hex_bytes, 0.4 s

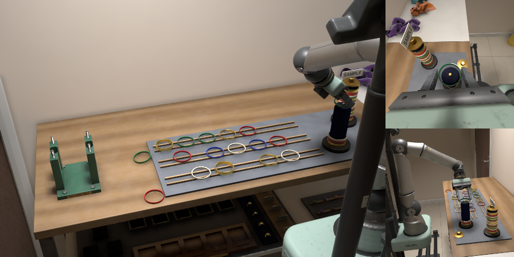R 460 669 1219, 66 71 26, 36 0 -93, 58. Camera 856, -1 53 85, 100 2 0

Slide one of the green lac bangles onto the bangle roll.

63A8069C6800800800822
